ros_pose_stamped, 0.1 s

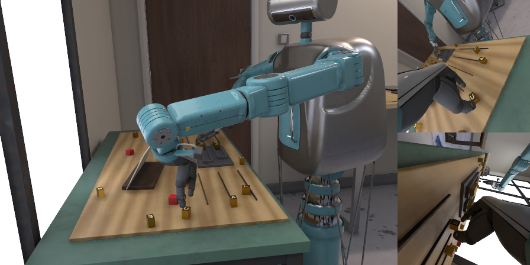R 440 -213 36, 82 -2 -57, 3 100 0, 16, tips 15 25 124, 15 68 125, 7 43 71. L 542 400 64, 0 0 -100, 41 91 0, 27, tips 15 -18 124, 15 -76 125, 6 -44 74. Base. Camera 587 1141 401, -10 -97 -24, -99 12 -4
right_pose: {position: {x: 0.4395, y: -0.2126, z: 0.0356}, orientation: {x: 0.016, y: 0.885, z: -0.006, w: 0.466}}
right_gripper: {position: 0.0159}
right_thumb: {thumb_x: 0.0152, thumb_y: 0.0246, thumb_z: 0.1241}
right_index: {index_x: 0.0152, index_y: 0.0684, index_z: 0.1251}
right_middle: {middle_x: 0.0066, middle_y: 0.0427, middle_z: 0.0710}
left_pose: {position: {x: 0.5422, y: 0.3996, z: 0.0639}, orientation: {x: 0.211, y: 0.978, z: 0.000, w: 0.001}}
left_gripper: {position: 0.0266}
left_thumb: {thumb_x: 0.0154, thumb_y: -0.0180, thumb_z: 0.1245}
left_index: {index_x: 0.0150, index_y: -0.0756, index_z: 0.1254}
left_middle: {middle_x: 0.0062, middle_y: -0.0436, middle_z: 0.0737}
base: {forward: 0.0000, left: 0.0000, turn_left: 0.000}

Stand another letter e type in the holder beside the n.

right_pose: {position: {x: 0.4395, y: -0.2126, z: 0.0336}, orientation: {x: 0.016, y: 0.885, z: -0.006, w: 0.466}}
right_gripper: {position: 0.0158}
right_thumb: {thumb_x: 0.0153, thumb_y: 0.0242, thumb_z: 0.1241}
right_index: {index_x: 0.0151, index_y: 0.0682, index_z: 0.1250}
right_middle: {middle_x: 0.0066, middle_y: 0.0429, middle_z: 0.0724}
left_gripper: {position: 0.0270}
left_thumb: {thumb_x: 0.0156, thumb_y: -0.0186, thumb_z: 0.1242}
left_index: {index_x: 0.0150, index_y: -0.0752, index_z: 0.1253}
left_middle: {middle_x: 0.0061, middle_y: -0.0437, middle_z: 0.0739}
base: {forward: 0.0000, left: -0.0001, turn_left: 0.000}
